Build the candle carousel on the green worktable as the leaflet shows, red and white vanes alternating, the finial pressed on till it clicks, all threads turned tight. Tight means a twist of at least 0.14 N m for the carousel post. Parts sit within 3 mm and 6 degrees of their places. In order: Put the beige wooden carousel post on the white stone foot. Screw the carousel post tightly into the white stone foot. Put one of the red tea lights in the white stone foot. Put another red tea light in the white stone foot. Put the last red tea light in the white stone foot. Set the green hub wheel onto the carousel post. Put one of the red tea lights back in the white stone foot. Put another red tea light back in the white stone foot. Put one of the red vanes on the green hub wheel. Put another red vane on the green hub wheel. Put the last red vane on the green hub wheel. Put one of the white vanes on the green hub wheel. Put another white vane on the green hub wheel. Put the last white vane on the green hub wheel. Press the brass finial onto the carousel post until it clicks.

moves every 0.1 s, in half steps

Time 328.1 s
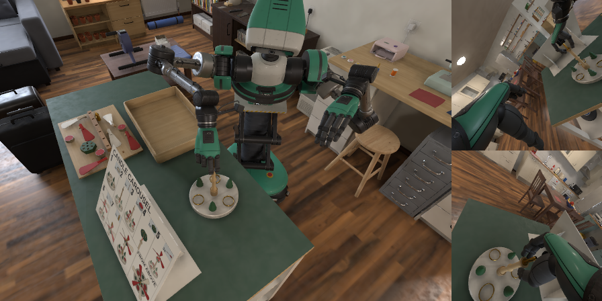C547 R494658378501600500508500400023t516527624i524565626m506565625r490540566l478539559e441615471 L583631386492591458570535562096t515512623i521394624m504394625r487393622l472396602e647663446

Rt499504500i500494500m500495500
Rt500504500i500494500m500495500
Rt500501500i500498500m500499500
Rt501513496i498493497m500494497r500500499l501500499
Rt503526491i497487495m500488494r500500497l501500497
Rt504533486i497483493m499484492
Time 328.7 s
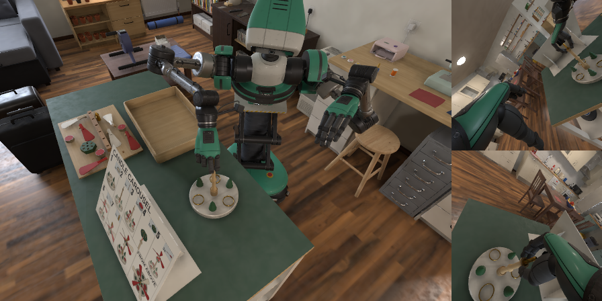C547 R494658378501600500508500400016t515530624i524561626m506561625r490540564l479539557e441615471 L583631386492591458570535562096t515512623i521394624m504394625r487393622l472396602e647663446

Rr500500497l501500497
Ri497482493m499484492r500500497
Rl500500498
Rr500500497l500500498
hold
Rr500501497l500501498
hold
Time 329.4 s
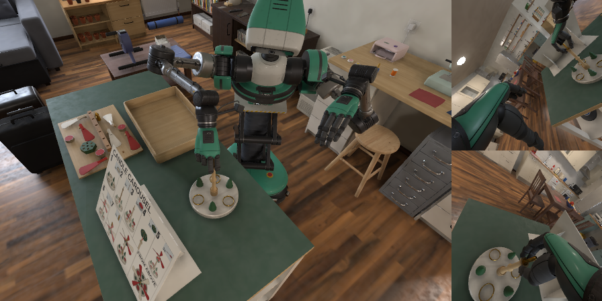C547 R494658378501600500508500400014t515531624i525560625m506561625r490540559l479540553e441615471 L583631386492591458570535562096t515512623i521394624m504394625r487393622l472396602e647663446

R500500500500504500500e502494501
R500498500500516500500r500501499l500501499e508488498
R500498500500526500500
R500498500500528500500
R498498500500528500500t505532486m500484493r500501499l500501499
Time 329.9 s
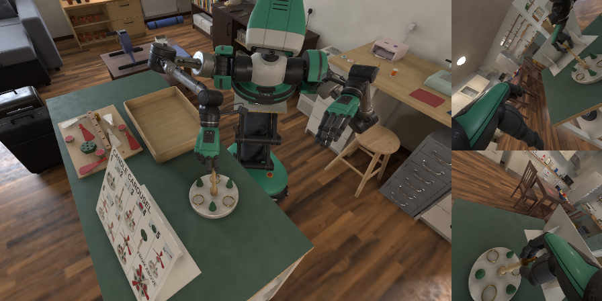C547 R494658378501600500492500400014t513531624i525559625m506561625r490541557l478541552e443612470 L583631386492591458570535562096t515512623i521394624m504394625r487393622l472396602e647663446

R498498500500526500500
R498498500500524500500e517480494
R498498500500522500500t509532486r499501499
R498498500500520502500
R498498500500518502500t511532486m497482491
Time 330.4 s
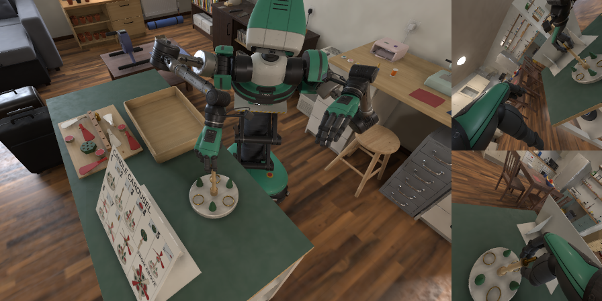C547 R494658378501600500471501404014t510531624i526558625m508562626r490543556l478542551e446609468 L583631386492591458570535562096t515512623i521394624m504394625r487393622l472396602e647663446

R498498500500518500500
R498498500500514500500
R498498500500510500500t513532486i495484493m501484492
R498498500500508500500
R498498500500506500500
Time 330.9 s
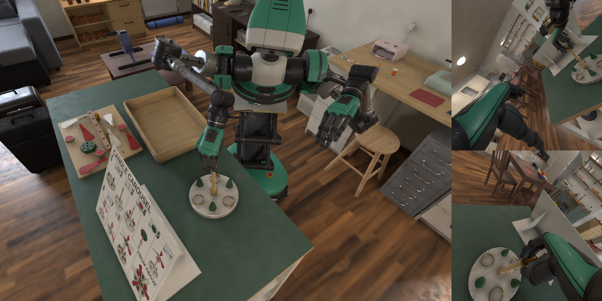C547 R494658378501600500461501408013t511531624i525559625m505561625r489543556l478542551e448607467 L583631386492591458570535562096t515512623i521394624m504394625r487393622l472396602e647663446

R498498500500506500500
R498498500500508500500
R498498500500508500500t514532485i495482492
R498498500500506500500
R498498500500508500500
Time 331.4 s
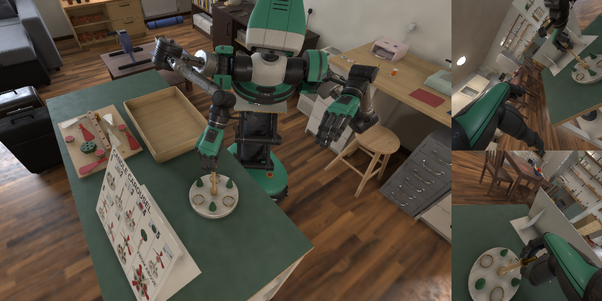C547 R494659378501600500456501410014t511531624i525559625m506560625r489543556l478542551e449607466 L583631386492591458570535562096t515512623i521394624m504394625r487393622l472396602e647663446

R500498500502508500500
R500498500502508500500
R498498500500508500500t515533485
hold
R498498500500506502500
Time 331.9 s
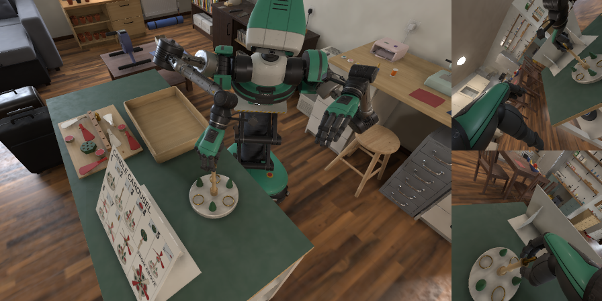C547 R494659378501600501451501413014t512531624i525559625m506560625r489543556l478542551e450607465 L583631386492591458570535562096t515512623i521394624m504394625r487393622l472396602e647663446

R500498500500508502500
R500498500500508500500
R498498500500508500500
R498498500500508500500t515533485
R498498500500508500500
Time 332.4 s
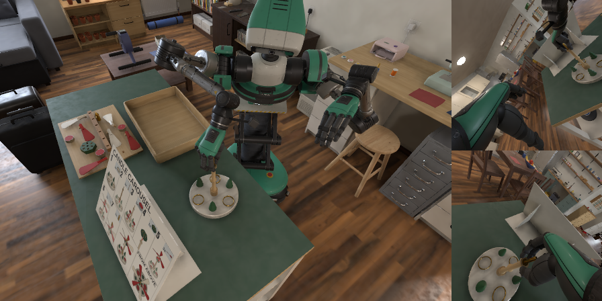C547 R494659378501600501446501416014t513531624i525559625m506560625r489543556l478542551e452606464 L583631386492591458570535562096t515512623i521394624m504394625r487393622l472396602e647663446

R498498500500508500500
R500498500500508500500
R500498500500508500500
R498498500500508500500
R498498500500510500500
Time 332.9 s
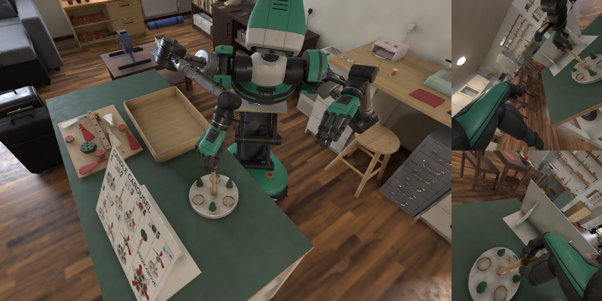C547 R494659378501600501441501419014t514531624i525559625m506560625r489543556l478542551e453606464 L583631386492591458570535562096t515512623i521394624m504394625r487393622l472396602e647663446

R498498500500514500500
R500498500500516500500t515534485i495481492
R500500500500496500500
hold
Rt502529486i497483492
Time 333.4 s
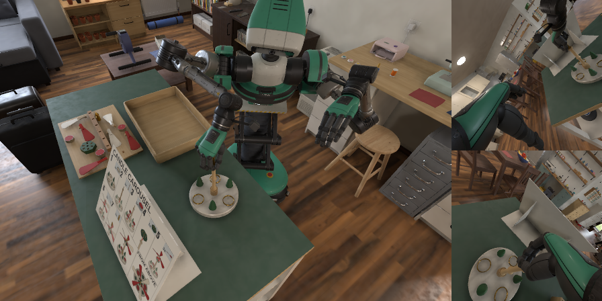C547 R494659377501600501439501421000t530549618i521552623m506554622r489543556l478542551e453606463 L583631385492591458570535562096t515512623i521394624m504394625r487393622l472396602e647663446

Rt490514493i499489495m500490495
R505496505
Ri499489496m499491496
R500498502500500500500t490508497i500490497m498492498r500501499l500500499
Rt489500500i500494499m499496499r500501498l500501498
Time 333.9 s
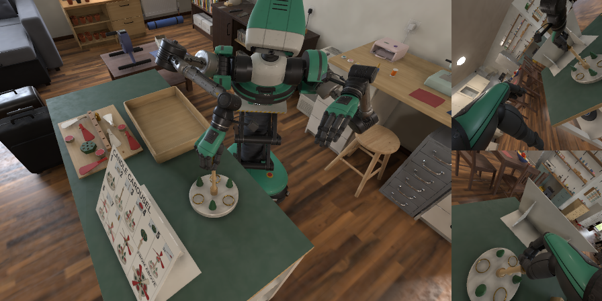C547 R493659377501600501439501421000t529550618i521552624m506551622r489543555l478542551e453606463 L583631385492591458570535562096t515512623i521394624m504394625r487393622l472396602e647663446

Rt488493503i501498501m500500501r500501498
Rt488488503i501502501m501502501r500501499
R505500505t490488503i500502501r500500501l500499501
Rt490488503i500504501m500504501l501498503
Rt492482504i500509501m500510501r500498505l502497506
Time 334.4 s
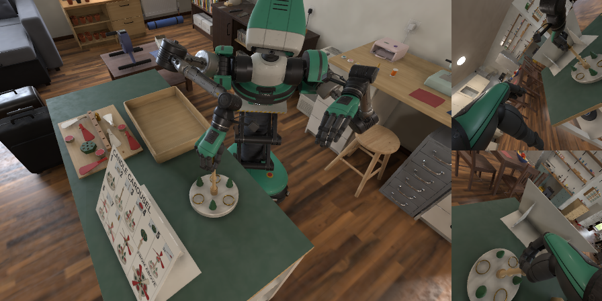C547 R493658377501600500439501421000t524545619i522556626m506554624r490543555l477542550e454606463 L583631385492591459570535562096t515512623i521394624m504394625r487393622l472396602e648663446

Rt492477504i501515501m500515501r500497509l502497507
Rt492477505i501514500m500514501r500498509l501498507
Rt491479504
Rt490481503i500503499
Rt489481503i500500499r500500502l500500501
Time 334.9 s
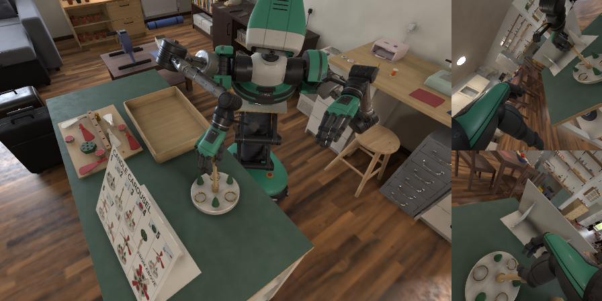C547 R493658377501600500439501421027t521530622i523572626m506571626r490541565l479539559e454606463 L583631385492591458570535562096t515512623i521394624m504394625r487393622l472396602e647663446

Rt488481503
Rt488487501
Rt488492501i500499500
Rt489498500
Rt489502499
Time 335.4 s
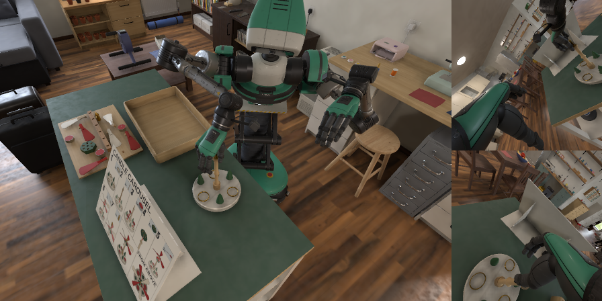C547 R494658377501600500438501421043t516513626i523571626m506571626r490541566l479539560e454606463 L583631386492591458570535562096t515512623i521394624m504394625r487393622l472396602e647663446

Ri500501500m500501500
R497492505t489497498i500507500m500507500
R498478507t489495498i500508500m500508500
R499454506t490496498
R499434506t492498498
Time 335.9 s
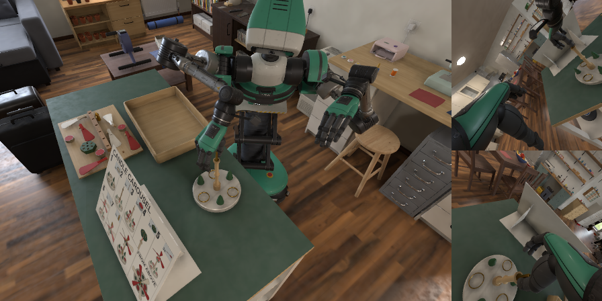C547 R494652378501600501438501421055t507509624i523579626m506579626r490541566l479539560e454605463 L583631385492591458570535562096t515512623i521394624m504394625r487393622l472396602e647663446

R501436504t498502499
R502454501t505503500e510484506
R502476500t508504501e507488504
R500490500t507503501
hold
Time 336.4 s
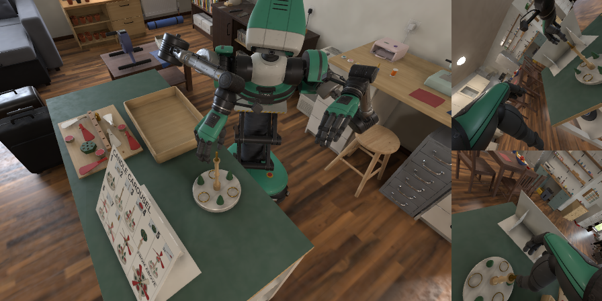C547 R494643378501600501439501421050t514514624i523579626m506579626r490541566l479539560e456601465 L583631386492591458570535562096t515512623i521394624m504394625r487393622l472396602e647663446

hold
R500500500
Rt501500500
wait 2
R498500500
hold
